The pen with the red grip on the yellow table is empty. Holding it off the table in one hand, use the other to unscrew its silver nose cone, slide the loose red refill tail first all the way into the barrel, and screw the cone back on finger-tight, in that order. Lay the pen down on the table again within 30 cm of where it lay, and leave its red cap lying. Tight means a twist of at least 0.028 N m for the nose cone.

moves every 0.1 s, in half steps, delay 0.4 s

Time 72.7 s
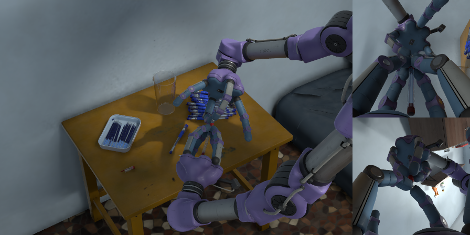C543 R519798568474522406551420467002t500489662i622500674m500510662r379500674 L516800558528476593566575500003t500511678i510500678m500488678r488500678

R502500499 Lt498472480
Lt498472480i459501466
Lt498472480
R501500502 Lt498472480
R502500504 Lt498472480
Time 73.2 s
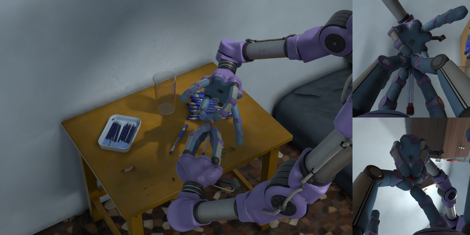C543 R519798568474522406568436466002t500489662i622500674m501510662r379500674 L516801558528476593566575500003t500511678i510500678m500488678r488500678

R500498504 Lt498472479
R501498506 Lt498472479
R502498508 Lt498472480
R504498511m499495496 Lt498472480
R505496513 Lt498472480
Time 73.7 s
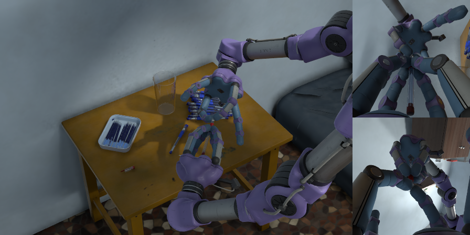C543 R519798568474522406568436466002t500489662i622500674m501510662r379500674 L516800558528476593566575500003t500511678i510500678m500488678r488500678

R506496515 Lt498472479
R504496516 Lt498472479
R503498514 Lt498472480
R502498508 Lt498472480
Lt498472480
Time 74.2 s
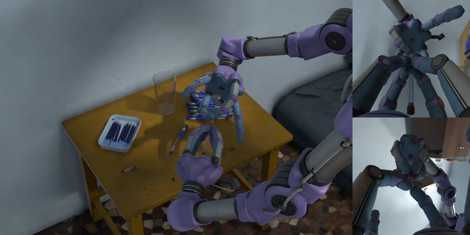C543 R520797571474522406568436466002t500489662i622500674m500510662r379500674 L516800558528476593566575500003t500511678i510500678m500488678r488500678

Lt498472479
Lt498472479
R504502503500502496500 Lt498472480
R514504508501508481500 Lt498472480
R524506514501512470500 Lt498472480
R528508514501514465500 Lt498472479
